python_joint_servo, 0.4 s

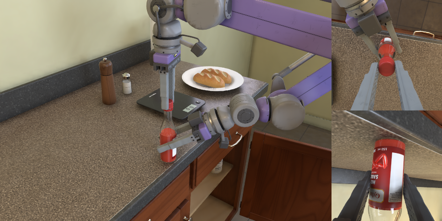R joints -33 39 127 0 24 -3, 630 249 966, 73 50 -47, -56 83 0, 46. L joints 6 39 76 1 86 8, 619 241 1096, 0 -1 -100, -25 97 -1, 27. Torso joints 326. Camera 209 784 1455, 53 -69 -49, -79 -61 0
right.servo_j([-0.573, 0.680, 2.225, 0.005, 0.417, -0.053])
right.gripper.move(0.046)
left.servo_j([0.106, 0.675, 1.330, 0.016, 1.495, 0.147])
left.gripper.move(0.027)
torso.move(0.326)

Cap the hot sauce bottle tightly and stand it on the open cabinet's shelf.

right.servo_j([-0.573, 0.679, 2.222, 0.002, 0.421, -0.054])
right.gripper.move(0.036)
left.servo_j([0.105, 0.665, 1.342, 0.011, 1.488, -0.751])
left.gripper.move(0.000)
